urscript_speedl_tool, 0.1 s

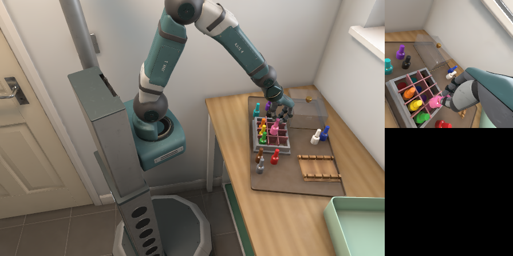R 312 748 784, -10 99 -4, 98 10 18, 3, tips 15 38 124, 21 54 125, 3 58 127. Base. Camera 908, -2 71 70, 100 2 0

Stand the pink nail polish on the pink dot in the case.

speedl(in_tool([-0.015, 0.002, 0.054, 0.00, 0.00, 0.00]), a=5)
rq_move(255)
set_thumb([0.000, 0.000, 0.000])
set_index([0.000, 0.000, 0.000])
set_middle([0.000, 0.000, 0.000])
set_base([0.000, 0.000, 0.00])
